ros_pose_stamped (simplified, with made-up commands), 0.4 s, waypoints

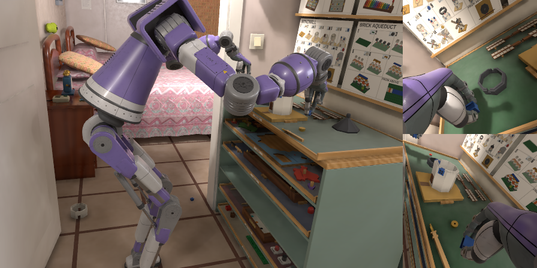R 552 -289 926, -3 6 -100, 77 64 1, 17, tips 15 31 125, 24 62 126, 7 63 125, -10 43 56. L 538 280 928, -1 -3 -100, -99 -14 1, 11, tips 15 -34 124, 24 -60 125, 6 -60 125, -10 -43 56. Base. Camera -161 -1262 1235, 29 89 -35, 96 -29 5
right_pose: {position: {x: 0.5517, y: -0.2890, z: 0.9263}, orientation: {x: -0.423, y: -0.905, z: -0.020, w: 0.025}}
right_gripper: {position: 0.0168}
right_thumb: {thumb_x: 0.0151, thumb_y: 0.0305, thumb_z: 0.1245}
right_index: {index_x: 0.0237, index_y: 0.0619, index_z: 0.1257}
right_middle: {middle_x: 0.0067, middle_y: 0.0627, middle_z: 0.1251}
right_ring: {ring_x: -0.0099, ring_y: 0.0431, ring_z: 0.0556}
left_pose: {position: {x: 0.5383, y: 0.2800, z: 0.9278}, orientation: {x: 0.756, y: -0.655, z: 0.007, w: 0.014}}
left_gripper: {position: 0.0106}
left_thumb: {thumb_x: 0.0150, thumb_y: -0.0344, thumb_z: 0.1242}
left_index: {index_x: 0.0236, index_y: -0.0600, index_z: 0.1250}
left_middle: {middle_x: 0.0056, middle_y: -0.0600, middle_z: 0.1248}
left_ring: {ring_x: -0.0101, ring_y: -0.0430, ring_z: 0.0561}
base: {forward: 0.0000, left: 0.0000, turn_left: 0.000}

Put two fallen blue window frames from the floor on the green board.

right_pose: {position: {x: 0.6178, y: -0.3119, z: 0.9093}, orientation: {x: -0.389, y: -0.921, z: -0.015, w: 0.033}}
right_gripper: {position: 0.0022}
right_thumb: {thumb_x: 0.0181, thumb_y: 0.0425, thumb_z: 0.1215}
right_index: {index_x: 0.0217, index_y: 0.0539, index_z: 0.1227}
right_middle: {middle_x: 0.0062, middle_y: 0.0584, middle_z: 0.1236}
right_ring: {ring_x: -0.0099, ring_y: 0.0422, ring_z: 0.0556}
left_pose: {position: {x: 0.5708, y: 0.2865, z: 0.9008}, orientation: {x: 0.794, y: -0.608, z: 0.008, w: 0.006}}
left_gripper: {position: 0.0000}
left_thumb: {thumb_x: 0.0156, thumb_y: -0.0445, thumb_z: 0.1212}
left_index: {index_x: 0.0227, index_y: -0.0545, index_z: 0.1233}
left_middle: {middle_x: 0.0054, middle_y: -0.0551, middle_z: 0.1228}
left_ring: {ring_x: -0.0100, ring_y: -0.0431, ring_z: 0.0561}
base: {forward: 0.0000, left: 0.0002, turn_left: -0.001}
